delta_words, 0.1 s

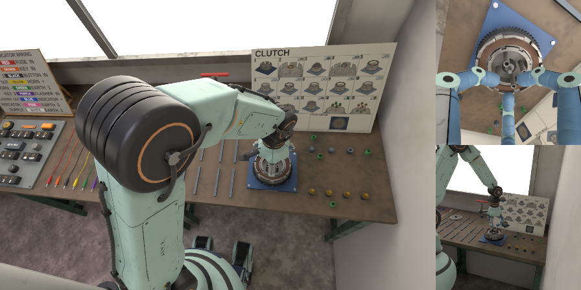R 50 707 315, 1 100 5, 17 -5 98, 27, tips 0 -21 133, 19 11 133, -18 10 133. Base. Camera 810, -16 87 47, 98 18 0

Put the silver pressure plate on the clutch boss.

R right 0 open 51t500466515i530518515m470518515 B500500500
